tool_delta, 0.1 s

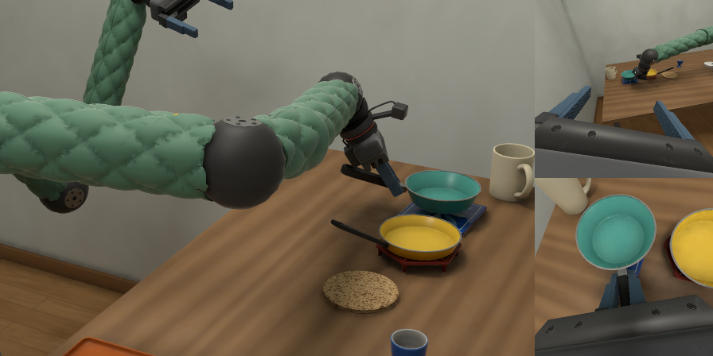R 242 669 1493, 54 84 -2, -3 0 -100, 16. L -118 431 1827, 81 23 -53, -58 32 -75, 110. Camera 729, 0 40 92, 100 0 0

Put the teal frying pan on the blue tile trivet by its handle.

R495501514500501500484 L500500500500500500500
